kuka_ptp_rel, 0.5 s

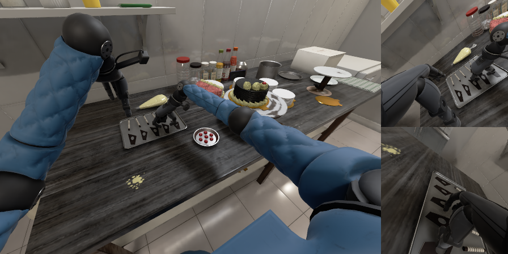R joints 76 20 -54 44 86 -71 -59, 685 -171 15, 0 0 -100, 33 94 0, 23, tips 17 19 107, 26 73 109, 6 44 75, -13 40 66. L joints 82 -7 -43 82 21 -113 48, 597 -28 242, -1 0 -100, -100 0 1, 96, tips 17 13 122, 29 -106 123, 6 -107 125, -18 -107 121. Torso joints 294. Camera 157 -40 482, 66 -34 -67, -46 -89 0

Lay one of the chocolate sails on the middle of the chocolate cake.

R: PTP_REL {A1 -0.66, A2 -0.64, A3 0.26, A4 -1.73, A5 0.13, A6 0.39, A7 -2.09}
R: GRIP(23.6)
